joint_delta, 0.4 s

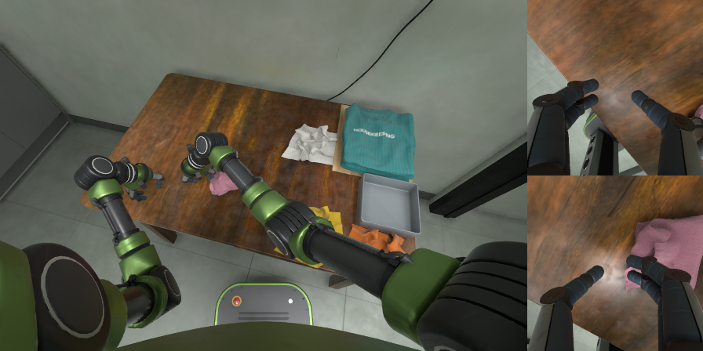R joints -40 34 58 38 -73 95, 540 236 72, 18 8 -98, 43 -90 0, 30, tips 0 -24 145, 12 23 146, -12 23 147. L joints 33 4 105 39 -97 100, 479 404 92, 8 9 -99, 60 -80 -2, 44, tips 0 31 146, 12 -30 147, -12 -30 147. Torso joints 621. Base. Head 0 60. Camera 100 3 859, 50 0 -87, 0 -100 0

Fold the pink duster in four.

R551488519520451480500t500500500i500501500m500500500 L500500500500500500501t500499500i500500500m500500500 B500500500 E501500
